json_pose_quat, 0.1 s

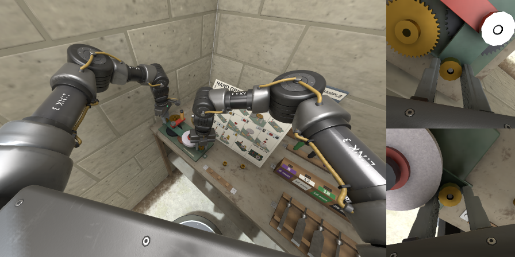R 480 50 68, 0 0 -100, 29 -96 0, 33. L 629 292 68, 0 0 -100, -99 11 0, 28. Base. Camera 126 16 622, 64 14 -76, 21 -98 0
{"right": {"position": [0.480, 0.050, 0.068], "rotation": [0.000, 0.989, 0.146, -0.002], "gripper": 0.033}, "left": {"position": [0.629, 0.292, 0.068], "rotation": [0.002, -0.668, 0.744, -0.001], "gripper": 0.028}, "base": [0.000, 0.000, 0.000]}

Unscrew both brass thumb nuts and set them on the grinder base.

{"right": {"position": [0.481, 0.048, 0.068], "rotation": [0.001, 0.936, 0.352, -0.002], "gripper": 0.002}, "left": {"position": [0.628, 0.292, 0.068], "rotation": [0.001, -0.813, 0.583, 0.000], "gripper": 0.000}}
